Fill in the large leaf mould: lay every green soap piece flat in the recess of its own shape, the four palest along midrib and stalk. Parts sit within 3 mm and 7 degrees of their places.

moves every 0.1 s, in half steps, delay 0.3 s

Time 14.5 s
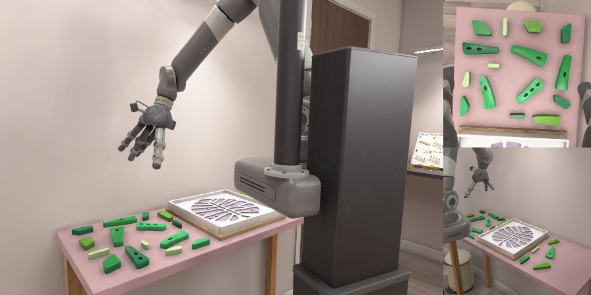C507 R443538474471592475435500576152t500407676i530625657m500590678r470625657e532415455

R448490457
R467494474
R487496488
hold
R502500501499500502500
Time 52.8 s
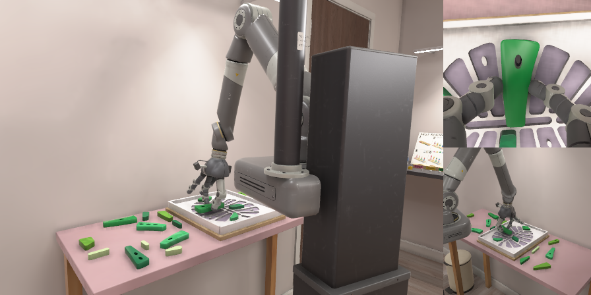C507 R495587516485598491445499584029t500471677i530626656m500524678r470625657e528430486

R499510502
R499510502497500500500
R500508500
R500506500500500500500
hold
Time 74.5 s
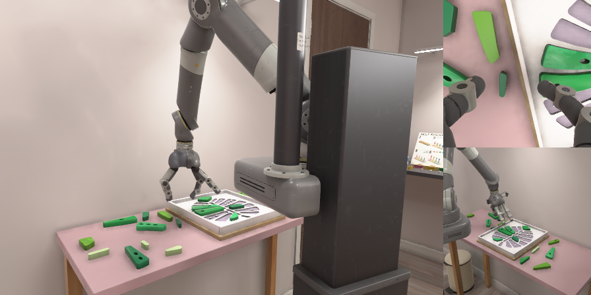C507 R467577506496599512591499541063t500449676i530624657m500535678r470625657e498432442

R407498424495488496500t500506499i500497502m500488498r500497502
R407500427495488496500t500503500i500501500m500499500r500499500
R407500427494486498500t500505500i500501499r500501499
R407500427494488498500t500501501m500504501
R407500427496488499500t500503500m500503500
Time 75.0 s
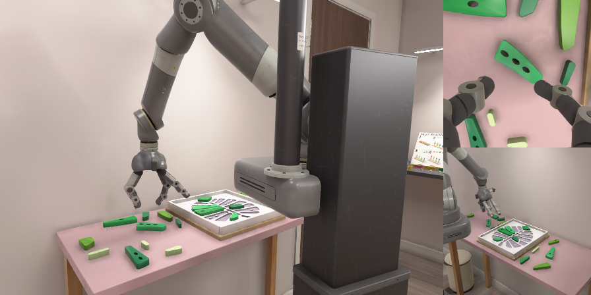C507 R441577485498600507586498551046t500460676i530623658m500529677r470623658e491438428

R407506424497488498500t500502500
R412524430497488498500m500501500e463560476
R423542439496490499500e460566483
R445538457496494499500
R466524475497496500500
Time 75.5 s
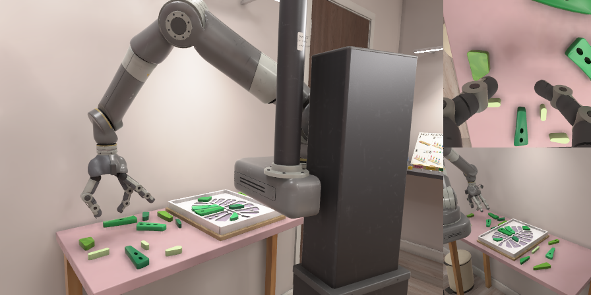C507 R415578465500600503579498561046t500464676i530625657m500533678r470625656e483449419

R485510489
hold
hold
hold
hold
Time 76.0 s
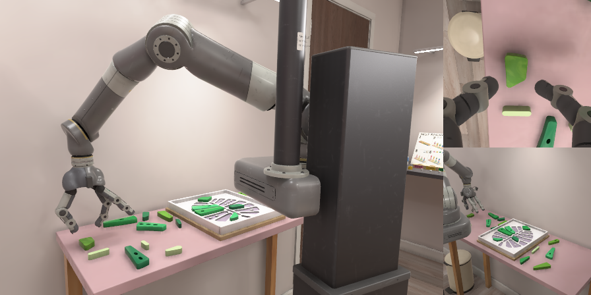C507 R404585456502600501576498565046t500464676i530625657m500533678r470625656e476462417

R500522500
R501542498
R503550500
R500542500
R502530501
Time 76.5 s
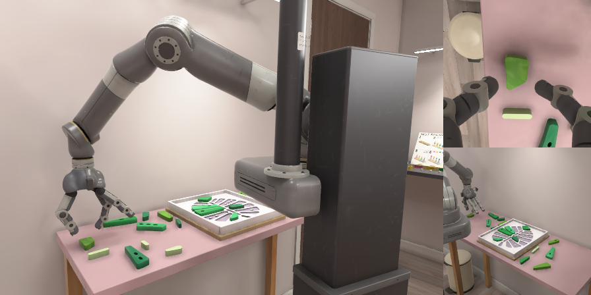C507 R404588456501600501576498565046t500464676i530625657m500533678r470625656e476462417

R502520501
hold
hold
hold
R500500500
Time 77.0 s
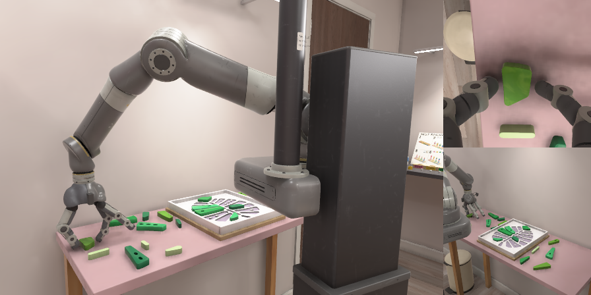C507 R404597456501600501576498565046t500464676i530625657m500533678r470625656e473468418

R500500500500502500500t500507500i500502499m500491500r500501499
hold
Rm500493500
hold
Rt500503500i500502498m500498500
Rt500504500m500497500
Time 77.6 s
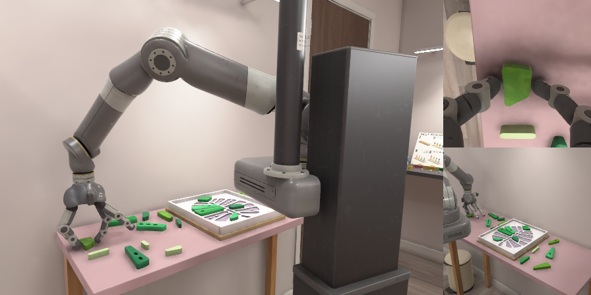C507 R404597456501600501577498564036t500468676i530627655m500527678r470626656e473468418

Rt500505500m500496500
Rm500495500
Rt500505499m500493499
Rm500492498
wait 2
R500490500
R502474501
R503450502
R509430504500502500500
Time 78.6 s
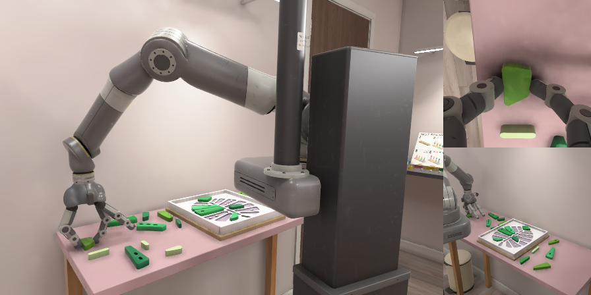C507 R404597456501600501577498564030t500472677i530625656m500525679r470626655e473468418

R527414517500510500500
R549414531500518500500
R572440548500526500500
R591472559498532499500
R597492564500534497500
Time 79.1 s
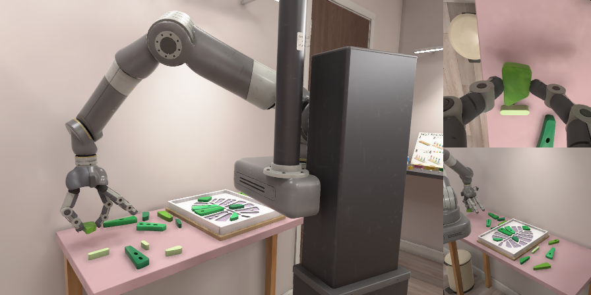C507 R407582457501600501579499561030t500472677i530625656m500525679r470626655e478457417

R599498565501534498500
R600500563501536498500
R599500565500536497500e517478517
R599500565500534497500e515480521
R599500565501534498500e514480525
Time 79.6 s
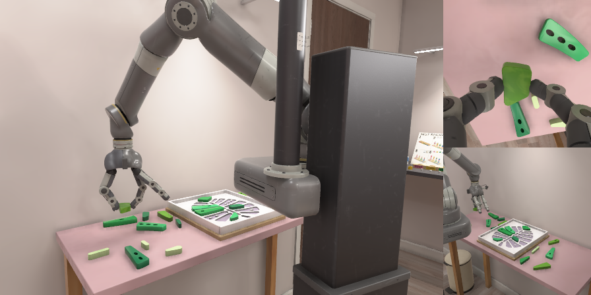C507 R431574473500600501593499536030t500472677i530625656m500525679r470626655e488443420

R600498563500536500500e513482529
R600500563500536500500e512486534
R597500564501534498500e510488537
R597500564500534497500
R598500562500536497500
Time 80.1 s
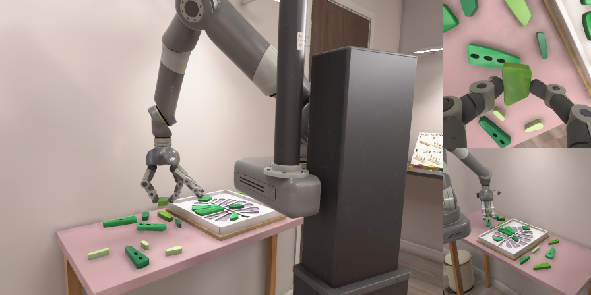C507 R458574491500600500600500502030t500472677i530625656m500525679r470626655e493437428

R600500563501536498500
R599498565501534498500
R597498564500534500500
R600500563500536500500
R599500565501536498500
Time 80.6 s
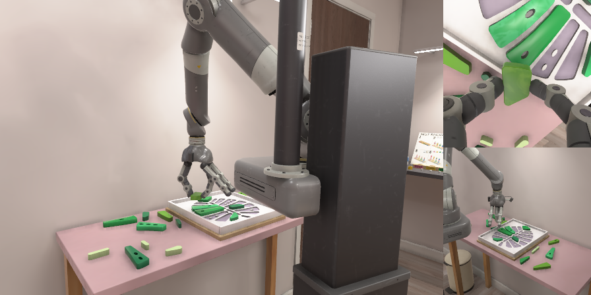C507 R486574508501600500595499468030t500472677i530625656m500525679r470626655e495434440

R597500564501534498500
R595502563501534498500
R592520560501532498500
R583540553500530500500
R560550537500522500500
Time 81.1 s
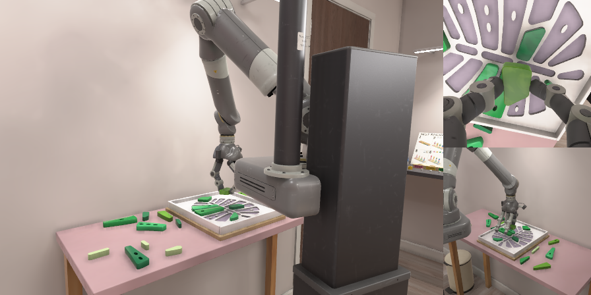C507 R510574524501600499581499441030t500472677i530625656m500525679r470626655e497435458

R536550522503512500500
R516536509
R503522502
hold
R498502499500500500500
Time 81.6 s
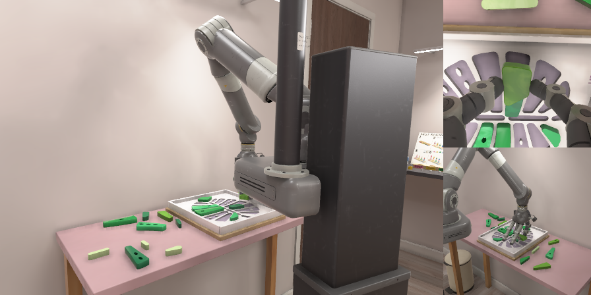C507 R532583538501600499563498422030t500472677i530625656m500525679r470626655e498445478

hold
hold
R501504498
R501510498500502500500
R501512498
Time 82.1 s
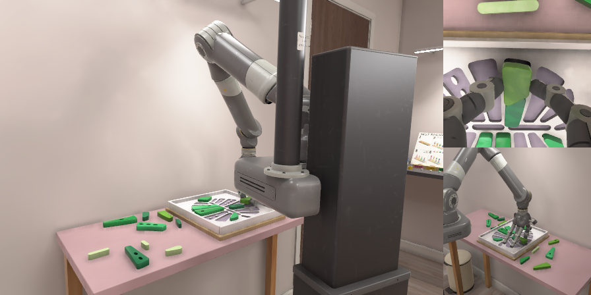C507 R533587539501600499562499421030t500472677i530625656m500525679r470626655e498447480

R500510500
R502508501
R502506501
hold
hold
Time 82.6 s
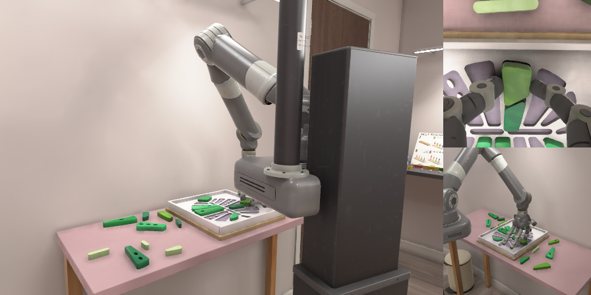C507 R533590538501600499561499421030t500472677i530625656m500525679r470626655e497448481

hold
Rt500486499m500507500
Rt500484499m500510500
Rt500484499
Rt500495500m500504500
Rt500504500m500498499
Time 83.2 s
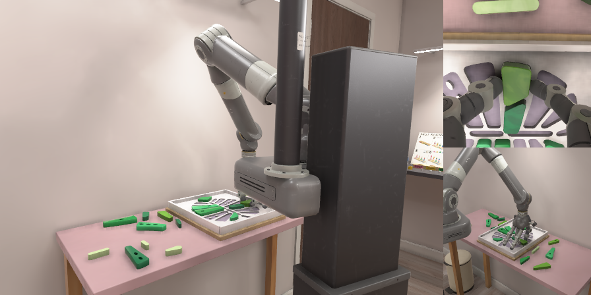C507 R533590538501600499561499421032t500470676i530625656m500526679r470626655e497449481

Rt500507500
Rt500507500
hold
Rm500499500
hold
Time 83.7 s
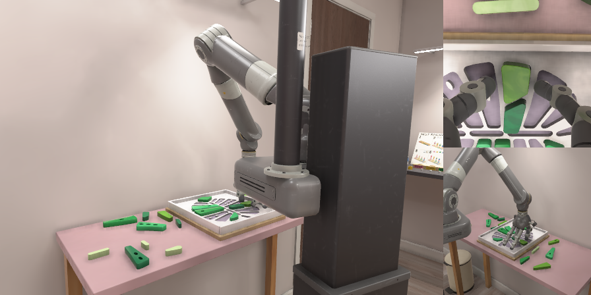C507 R533590538501600499561499421047t500461676i530625656m500532678r470626655e497449481

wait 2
R500482500t500505500i500499501m500497500r500499501
R499462502500498500500
R501452513501490498500t500505500
R500458527500480497500t500504499i500499501m500493498r500497503
R497476558502464497500t500502500i500500499m500499500r500499501
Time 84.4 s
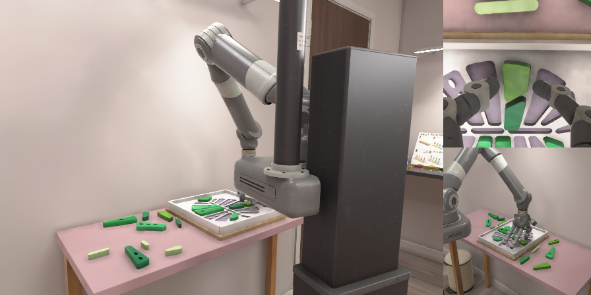C507 R533589539501600499561499421041t500465676i530625657m500530678r470626655e498448481

R497494582506448495500
R496500596508436493500
R497500605509430494500i500505496
R498500608510430497500i500505496
R498500608511432498500
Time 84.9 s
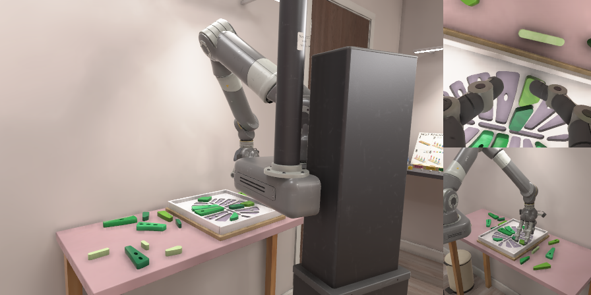C507 R532580550503600503580499441032t500471676i530622660m500526677r470624657e501445481

R497508602513434499500
R497518589512442501500
R500520564509458502500
R499518539506474502500
R498510516503488502500
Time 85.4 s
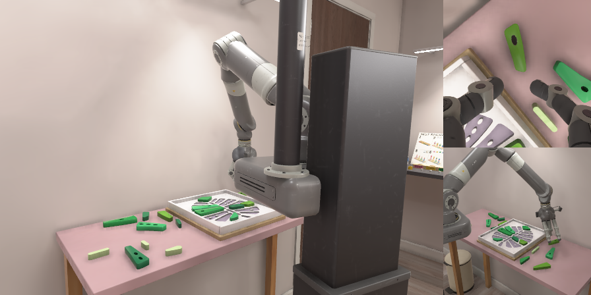C507 R531582582501599514600498508033t500471676i530625657m500527678r470624657e511450497

hold
R500500500
hold
R500504500
R500522497
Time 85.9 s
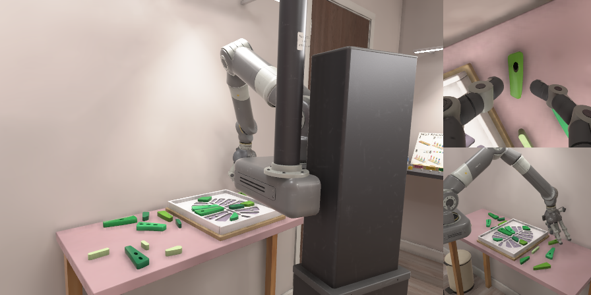C507 R531585590498599517597498525033t500471676i530625657m500527678r470624657e517453504

R500540497
R500546500
R500542500
R500532500503500500500
R500520500
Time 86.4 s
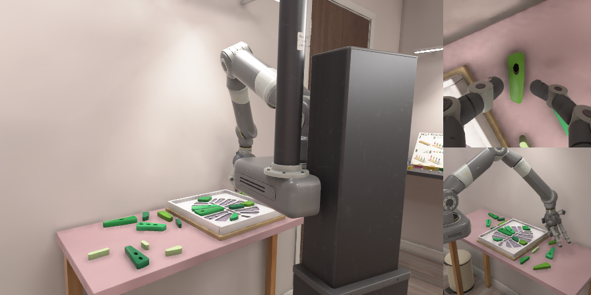C507 R531590589498599517597498525033t500471676i530625657m500527678r470624657e517456506

R500510497
hold
hold
Rt500499500
Rt500502500i500501499m500492500r500502498
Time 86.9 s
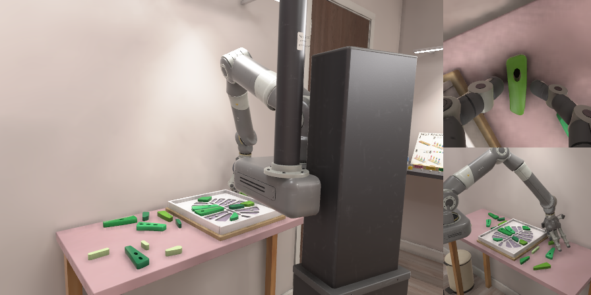C507 R531597590498598518597498525032t500471676i530625657m500527678r470624657e517460508

Rt500512500
Rt500514500
Rt500514500
R502500501t500513499m500497500
Rt500509499m500493499
Rt500505498m500488498
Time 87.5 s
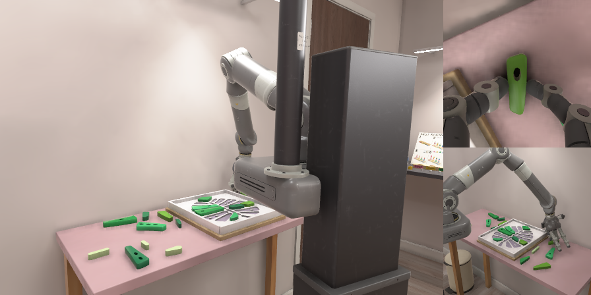C507 R531597589498598518597498525019t500479676i530626656m500522678r470626655e517460508

Rt500499496m500486496
Rt500493496m500485495
Rt500492496m500484495
Rt500492495m500485494
hold
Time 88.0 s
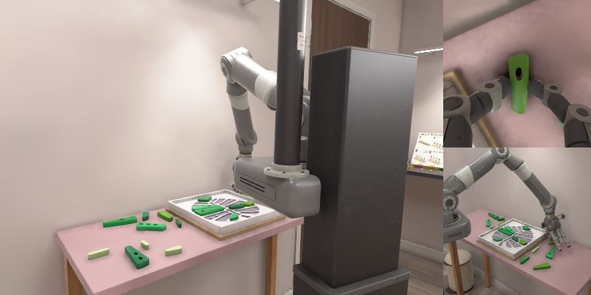C507 R531597590498598518597498525018t500479676i530626656m500521679r470626655e517460508

hold
R500488500
R500472500
R498450496500502500500
R493434490500506500500
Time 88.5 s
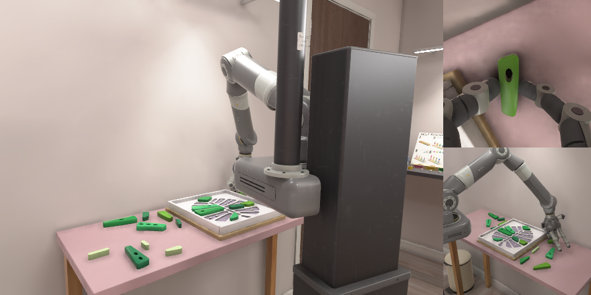C507 R531597590498598518597498525019t500468672i530626656m500511675r470626655e517460508

R480428473500514500500
R466436452498524499500e454462434
R451462432498534499500e435474423
R440488413498542499500
R436502408500544497500
